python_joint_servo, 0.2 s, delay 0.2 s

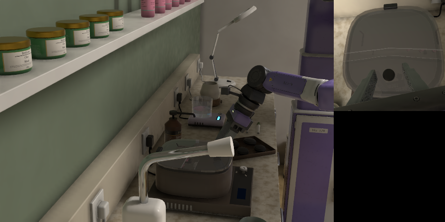R joints 15 82 97 119 126 72 118, 479 -528 167, 10 -49 -87, -98 -21 0, 56. Torso joints 513. Camera 1776 -414 717, -93 -20 -31, -21 98 0
arm.servo_j([0.265, 1.433, 1.698, 2.080, 2.207, 1.259, 2.064])
arm.gripper.move(0.056)
torso.move(0.513)

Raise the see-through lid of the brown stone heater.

arm.servo_j([0.263, 1.433, 1.700, 2.085, 2.215, 1.256, 2.064])
arm.gripper.move(0.000)
